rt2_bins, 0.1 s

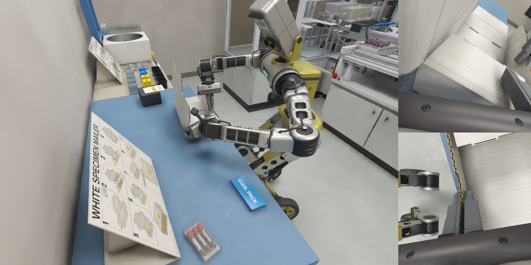R 388 80 843, -10 40 -91, 97 24 0, 3. L 466 228 856, 36 -85 -37, -85 -47 23, 110. Base. Camera 440 1047 1399, 1 -81 -59, -100 1 -3

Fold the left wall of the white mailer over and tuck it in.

0 128 128 128 128 128 128 255 128 131 128 133 127 140 0 128 128 128
